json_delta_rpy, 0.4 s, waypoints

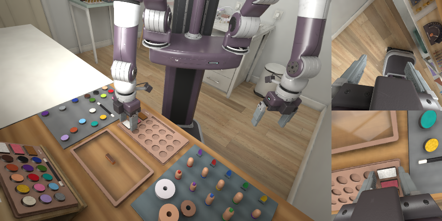R 398 -283 763, -1 0 -100, -70 -71 1, 55. L 430 237 825, 0 0 -100, 0 -100 0, 94. Base. Camera 901 -189 1265, -76 7 -65, 2 100 8

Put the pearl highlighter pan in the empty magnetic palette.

{"right": {"position": {"x": 1.5, "y": 0.9, "z": 9.0}, "rotation": {"roll": 0.1, "pitch": 0.0, "yaw": 0.0}, "grip": 0.52}, "left": {"position": {"x": -0.2, "y": 0.1, "z": 0.3}, "rotation": {"roll": 0.0, "pitch": -0.1, "yaw": 0.0}}}
